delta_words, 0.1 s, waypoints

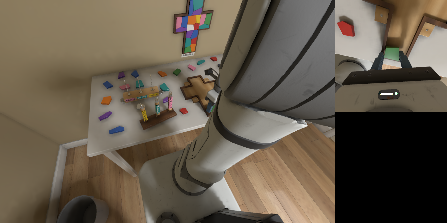R 211 492 368, 0 100 0, 81 0 59, 44. Camera 527, 0 82 57, 100 0 0

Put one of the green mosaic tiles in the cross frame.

R left 2 down 6 near 2 ccw 1 close 7
